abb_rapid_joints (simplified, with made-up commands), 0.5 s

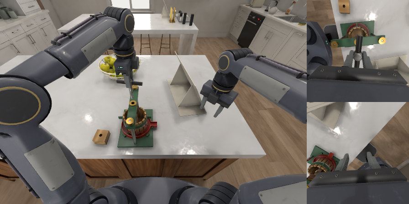R joints -32 4 -22 98 -19 83 59, 381 -239 278, 0 0 -100, -72 -70 0, 53. L joints -25 26 7 64 -21 100 110, 467 99 357, 0 1 -100, 99 -16 0, 25. Torso joints 589. Base. Head 0 47. Camera 52 -1 682, 68 0 -73, 0 -100 0
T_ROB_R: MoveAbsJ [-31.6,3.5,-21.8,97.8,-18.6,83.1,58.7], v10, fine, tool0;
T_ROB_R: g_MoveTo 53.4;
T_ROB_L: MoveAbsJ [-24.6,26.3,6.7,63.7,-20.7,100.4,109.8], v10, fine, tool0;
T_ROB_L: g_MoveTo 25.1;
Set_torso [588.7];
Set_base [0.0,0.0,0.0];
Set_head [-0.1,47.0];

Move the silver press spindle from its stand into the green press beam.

T_ROB_L: MoveAbsJ [-23.9,25.5,6.5,67.3,-20.5,97.4,109.9], v40, fine, tool0;
T_ROB_L: g_MoveTo 0.5;
Set_base [-0.1,0.0,0.0];
Set_head [0.0,47.0];
